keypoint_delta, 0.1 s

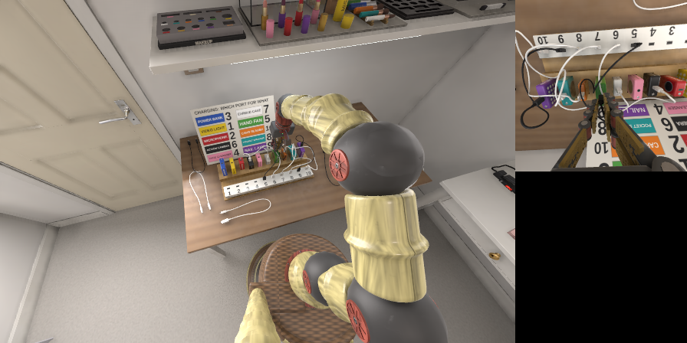R 97 674 546, -4 99 16, -97 0 -25, 10. Base. Camera 821, 0 86 51, 100 0 0

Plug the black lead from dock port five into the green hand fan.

R500502499516501504484501496 B500500500
